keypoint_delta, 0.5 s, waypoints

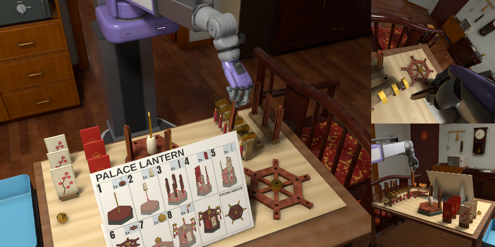R 149 723 989, -18 98 6, 64 16 -75, 9, tips 17 39 123, 23 60 121, 3 65 121, -8 31 78, -18 32 70. Base. Camera 1803, 0 64 77, 100 1 0

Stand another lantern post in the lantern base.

R377527486503492393505488431t500515494i498494498m501493497r500500499l501500500 B500500500
